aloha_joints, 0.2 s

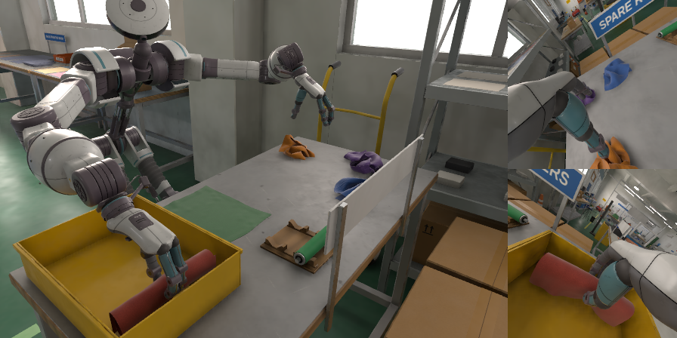R joints 111 51 -74 47 85 -41 -7, 1010 -610 930, 23 0 -97, 97 0 23, 35, tips 21 25 154, 30 81 155, 5 81 155. L joints 111 52 -65 102 59 -85 50, 823 263 1042, -1 0 -100, -100 -7 1, 119, tips 22 14 152, 30 -130 154, 6 -130 154. Torso joints 370. Base. Camera 1516 -961 1465, -56 71 -42, 78 62 1
[1.945, 0.905, -1.129, 1.786, 1.026, -1.475, 0.866, 1.00, 0.022, 0.014, 0.152, 0.030, -0.130, 0.154, 0.006, -0.130, 0.154, 1.937, 0.886, -1.291, 0.825, 1.486, -0.717, -0.118, 0.30, 0.021, 0.025, 0.154, 0.030, 0.081, 0.155, 0.005, 0.081, 0.155, 0.370, 0.000, 0.000, 0.000]

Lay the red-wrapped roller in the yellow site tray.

[1.946, 0.906, -1.129, 1.787, 1.026, -1.476, 0.866, 1.00, 0.022, 0.014, 0.152, 0.030, -0.130, 0.154, 0.006, -0.130, 0.154, 1.921, 0.890, -1.311, 0.829, 1.504, -0.675, -0.120, 0.17, 0.024, 0.056, 0.147, 0.030, 0.064, 0.150, 0.006, 0.072, 0.152, 0.369, 0.000, 0.000, 0.000]
